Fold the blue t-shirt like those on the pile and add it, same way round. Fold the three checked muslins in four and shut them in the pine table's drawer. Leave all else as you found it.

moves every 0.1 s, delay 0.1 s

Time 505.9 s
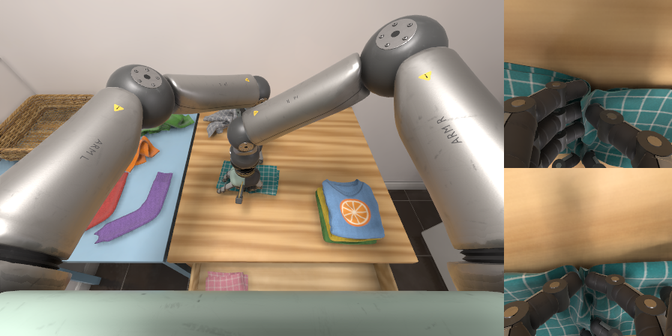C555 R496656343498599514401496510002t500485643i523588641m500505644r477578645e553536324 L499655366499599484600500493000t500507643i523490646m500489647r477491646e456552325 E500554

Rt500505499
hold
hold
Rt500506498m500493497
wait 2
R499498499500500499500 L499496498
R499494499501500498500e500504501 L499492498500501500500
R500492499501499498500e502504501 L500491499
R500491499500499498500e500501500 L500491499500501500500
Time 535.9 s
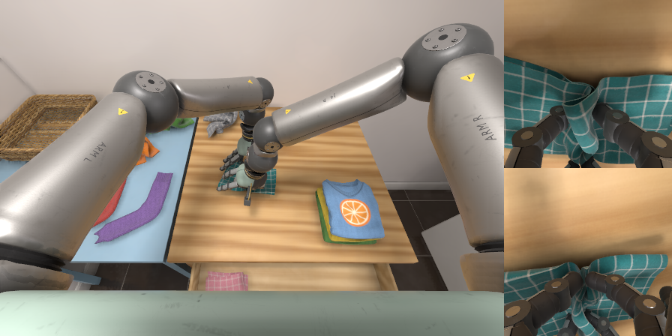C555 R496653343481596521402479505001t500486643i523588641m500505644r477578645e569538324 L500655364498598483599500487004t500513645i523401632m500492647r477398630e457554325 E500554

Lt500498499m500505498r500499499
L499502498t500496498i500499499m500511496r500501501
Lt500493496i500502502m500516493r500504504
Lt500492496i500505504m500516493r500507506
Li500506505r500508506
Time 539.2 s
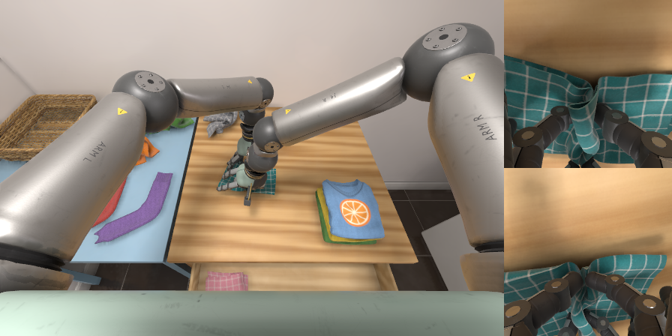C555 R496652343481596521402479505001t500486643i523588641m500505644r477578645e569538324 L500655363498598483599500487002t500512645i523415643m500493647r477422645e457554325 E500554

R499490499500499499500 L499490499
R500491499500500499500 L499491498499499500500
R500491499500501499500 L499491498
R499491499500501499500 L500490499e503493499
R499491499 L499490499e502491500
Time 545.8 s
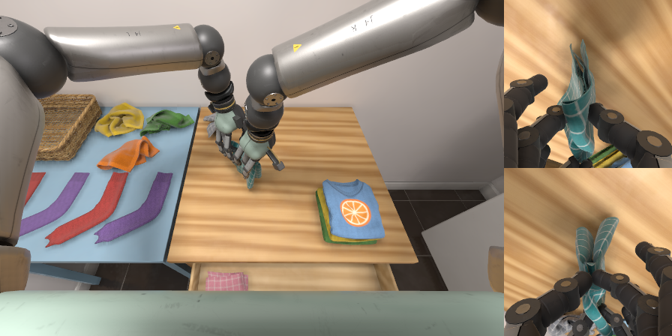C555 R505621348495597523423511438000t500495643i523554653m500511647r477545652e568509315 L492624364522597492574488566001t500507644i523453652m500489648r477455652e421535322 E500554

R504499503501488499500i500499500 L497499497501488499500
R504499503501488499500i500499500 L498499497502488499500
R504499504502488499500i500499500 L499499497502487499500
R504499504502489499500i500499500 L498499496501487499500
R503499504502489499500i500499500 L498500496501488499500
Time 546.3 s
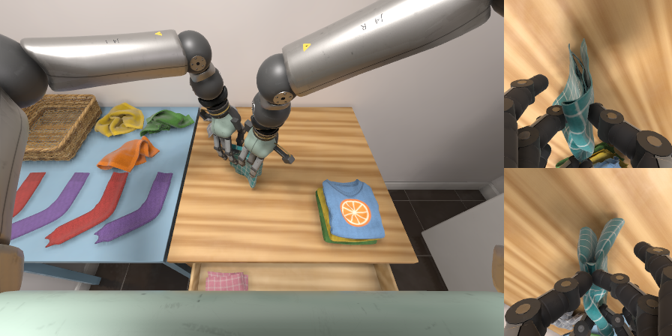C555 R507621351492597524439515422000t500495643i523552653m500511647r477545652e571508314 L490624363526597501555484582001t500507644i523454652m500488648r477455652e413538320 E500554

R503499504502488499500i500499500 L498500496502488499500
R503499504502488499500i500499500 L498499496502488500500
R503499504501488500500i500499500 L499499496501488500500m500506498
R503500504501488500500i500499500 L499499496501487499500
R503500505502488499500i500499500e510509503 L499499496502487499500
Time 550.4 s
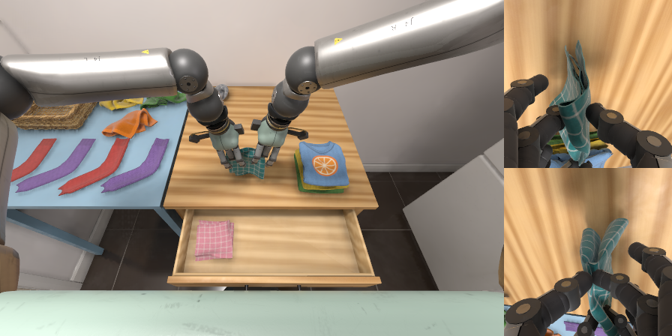C555 R510621359480595524495524403000t500495643i523547652m500511647r477545652e582513315 L489624360520595525495476597001t500507644i523454652m500488648r477455652e406542318 E500554

B475492500
B488496500
hold
hold
hold
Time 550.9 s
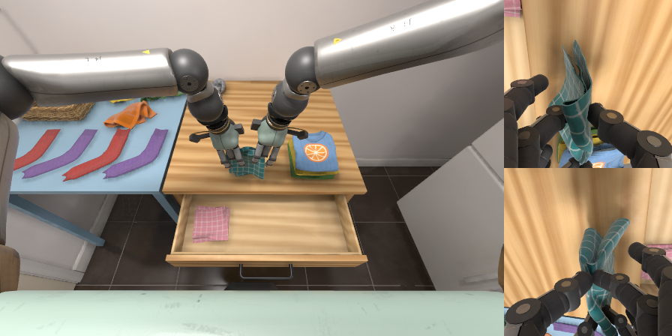C555 R510621360480595524495524403000t500495643i523547652m500511647r477545652e582513316 L489624360520595525495476597001t500507644i523454652m500488648r477455652e406542319 E500554

hold
hold
hold
hold
hold
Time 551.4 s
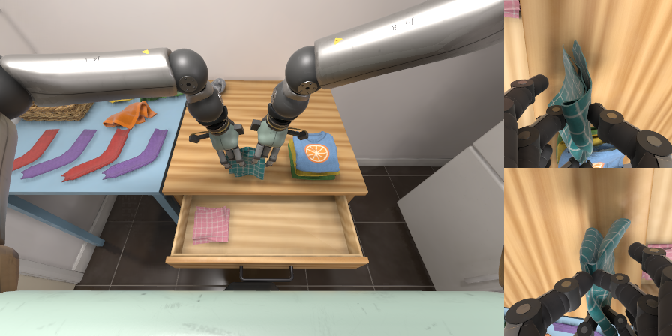C555 R510621359480595524495524403000t500495643i523547652m500511647r477545652e582513315 L489624359520595525495476597001t500507644i523454652m500488648r477455652e406541318 E500554

hold
hold
hold
R501499509502500500500 L500499508502500500500
R501500520503501500500 L501500519503499500500
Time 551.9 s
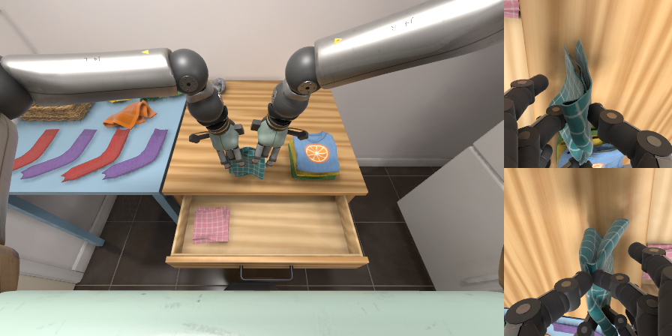C555 R510621359480595524495524403000t500495643i523547652m500511647r477545652e582513314 L489624359520595525495476597001t500507644i523454652m500488648r477455652e407542318 E500554

R500501524503501500500 L501501523503499500500
R500501523503500500500 L501501523503499500500
R501500523504500500500 L501500522503499500500
R501500522504501500500 L501500521504499500500
R501500522504501500500e497515507 L501500522504499500500
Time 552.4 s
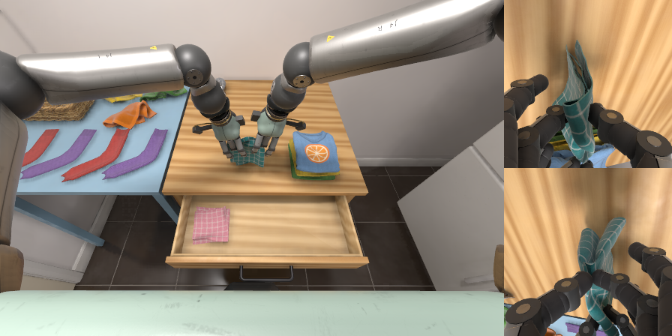C555 R510621371480593530494529405000t500495643i523547652m500511647r477545652e580516316 L489625371520593530494471595001t500507644i523454652m500488648r477455652e410542319 E500554

R501501523504501500500e497515507 L501501522503499500500
R501501523503501500500e494510505 L501501523503499500500
R501501523503500500500 L501501523503499500500
R501501522503500500500 L501500522503500500500
R501500523503501500500 L501500522503500500500
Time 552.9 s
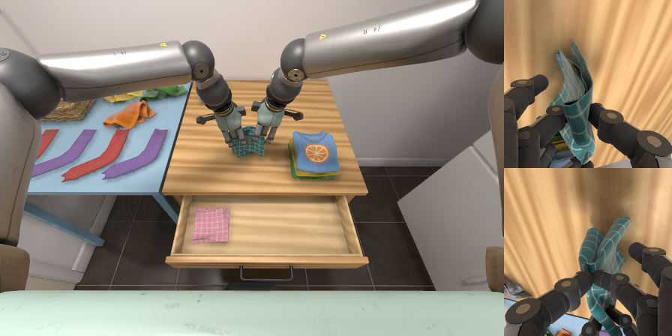C555 R510622384480592535493534406000t500495643i523547652m500511647r477545652e577521319 L489626383519592535492466594001t500507644i523454652m500488648r477455652e414544321 E500554

R501500523503501500500 L501500522503499500500
R501501522 L501501523503499500500
R501502522503500500500 L501502523503500500500
R501503522503501500500 L500503522503500500500
R501506521503501500500e491521507 L500506521503499500500
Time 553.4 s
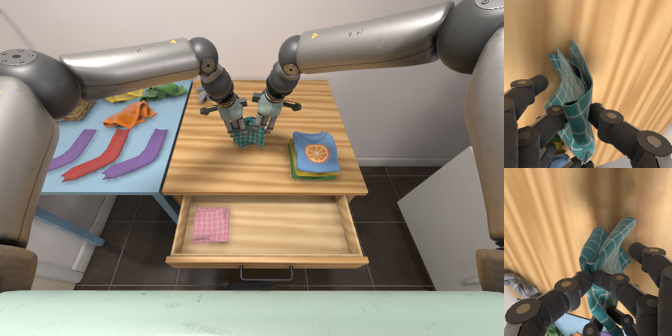C555 R511623398481590540492539408000t500495643i523547652m500511647r477545652e573525321 L490627398519590540492461592001t500507644i523454652m500488648r477455652e421545323 E500554

R501509520 L500509519
R501511514502500500500 L501510514502500500500
R500509507 L500509508
R500509493500500500500 L500508495500500500500
R500507482498500500500 L500507483498500500500
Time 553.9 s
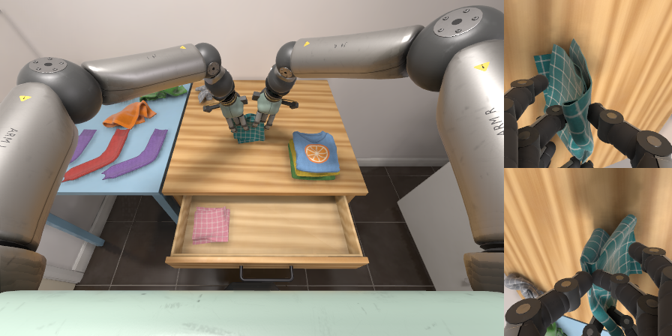C555 R511628407481588543492542410000t500495643i523547652m500511647r477545652e569533323 L490632407519588543491458590001t500507644i523454652m500488648r477455652e426549324 E500554

R500507476497500500500 L500507478498500500500
R500507476497499500500 L500507478497501500500e493500498
R500508477497499500500 L500508478497501500500
R500508477497499500500 L500507478497500500500
R500508476497499500500 L500507478496500500500
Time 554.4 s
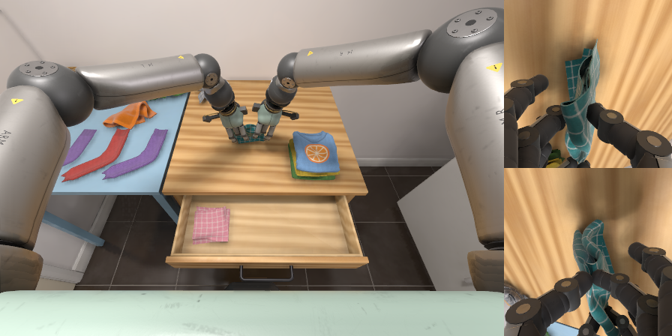C555 R511633397481590538492537408000t500495643i523547652m500511647r477545652e574533323 L490636398519590539492462592001t500507644i523454652m500488648r477455652e422550323 E500554

R500507476497500500500 L500507478496501500500
R500507476496500500500 L500507478497501500500
R500507476496499500500 L500506478497501500500
R501508476496499500500 L500506478496501500500
R501508476496499500500e504500499 L500506478496501500500
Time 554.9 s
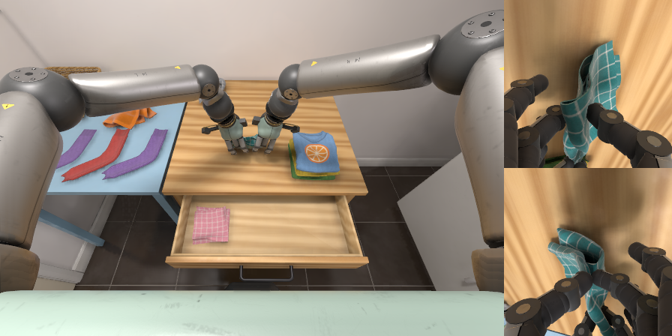C555 R511637385480592533493532406000t500495643i523547652m500511647r477545652e578534322 L490640387519592533493467594001t500507643i523454652m500488648r477455652e417552322 E500554

R500507477497499500500 L500506478496501500500m500506498
R500507477497499500500 L500506478496501500500
R500507476496499500500 L500505478496501500500
R500507477495499500500 L501505478496501500500
R500507477495499500500 L501505478495501500500
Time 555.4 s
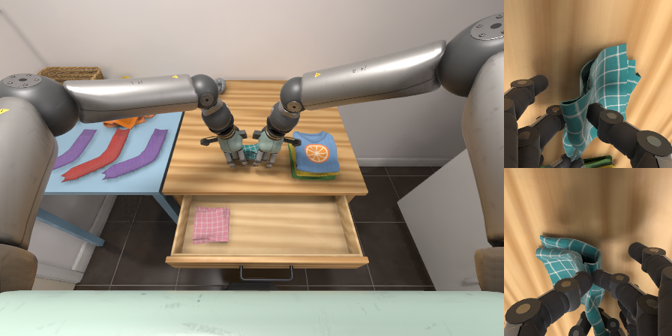C555 R511643371480595526495525403000t500495643i523547652m500511647r477545652e581534322 L490645374520595525495475597001t500507643i523454652m500488648r477455652e414553321 E500554

R500508476495499500500 L500505478495501500500
R500508476495499500500 L499505478495501500500
R500507478495499500500e501501500 L500505479495501500500
R500503487 L500502487
Rm500494498
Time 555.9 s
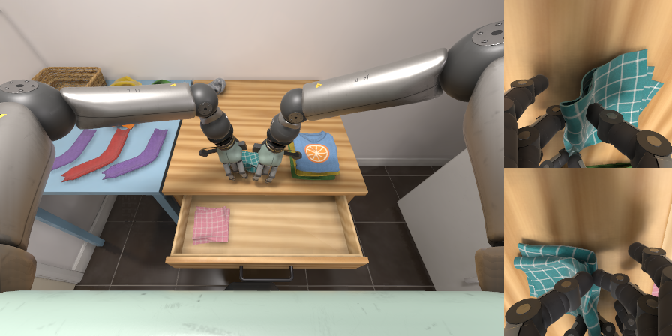C555 R511647359479596516497516401000t500495643i523547652m500511647r477545652e583536321 L490648362521597516497484599001t500507643i523454652m500488648r477455652e412555320 E500554

hold
hold
hold
R501489504 L500490504
R501479509501500500500 L500481508501499500500
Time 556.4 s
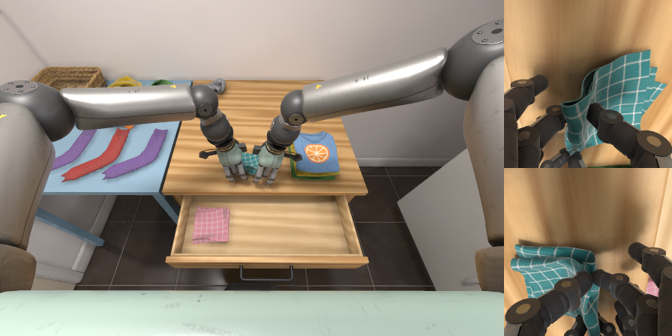C555 R511647358479597515497515401000t500495643i523547652m500511647r477545652e582536321 L490648361520597516497485599001t500507643i523454652m500488648r477455652e412556320 E500554

R501475512 L501478510e504486502
R500475511501500500500 L501478509501500500500
R500474509 L500477507501500500500
R500474506501501500500 L500477503
R500473503 L500475500
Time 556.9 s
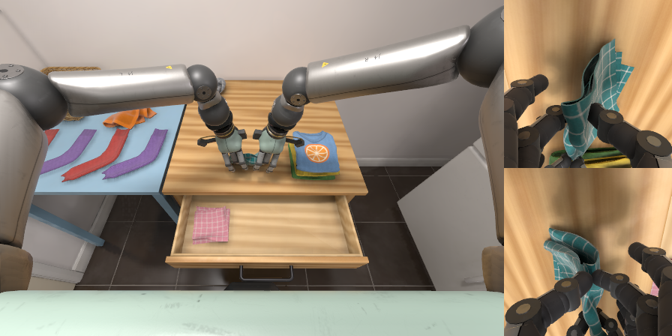C555 R511636363479596517497517401000t500495643i523547652m500511647r477545652e583529320 L490638366520596517496483599001t500507643i523454652m500488648r477455652e413549320 E500554

R500473500 L500474497
R500472500 L501473498
R500473500e499484495 L500474497
R500473499 L500475496
R500473496499500500500 L500474494e499480497
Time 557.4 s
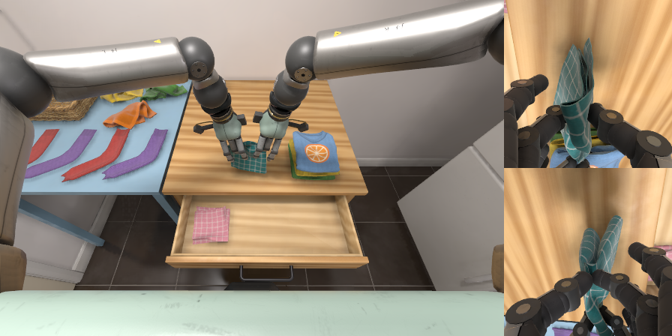C555 R511620365479596518496517402000t500495643i523547652m500511647r477545652e585520317 L490623366520596517496483598001t500507643i523454652m500488648r477455652e412542320 E500554

R500474492 L500474491499500500500e500474496
R500474490499499500500 L500474489e501477496
R501474490499499500500 L500474489498500500500e500479495
R500475490498500500500 L500475489e500478494
R500474491 L500474490499501500500e500480494
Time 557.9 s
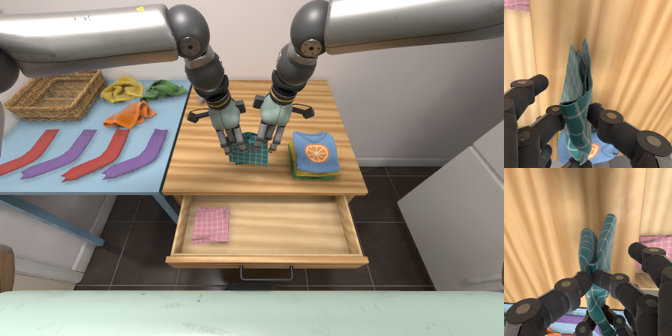C555 R511606362479597516497516401000t500495643i523547652m500511647r477545652e587512313 L490609362521597516496485599001t500507643i523454652m500488648r477455652e411529317 E500554

R500476491499500500500 L500476490499501500500e500486496
R500486494 L500485494499500500500
R500495498
hold
hold
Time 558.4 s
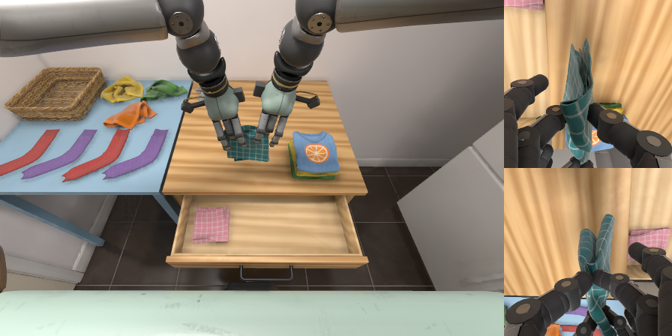C555 R511597359479597514497514401000t500495643i523547652m500511647r477545652e588508310 L490600359521597514497486599001t500507643i523454652m500488648r477455652e410523315 E500554

hold
hold
R500499497 L501499497
hold
hold
